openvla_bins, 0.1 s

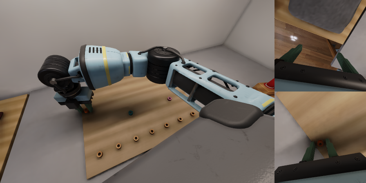R -226 78 450, 0 65 76, 100 -5 5, 34. L -545 266 89, 0 64 77, 87 -38 32, 110. Base. Head -30 50. Camera 420, 0 -64 -77

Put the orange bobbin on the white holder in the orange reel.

128 128 128 128 128 128 0 128 128 128 128 128 128 255 128 128 128 128 128
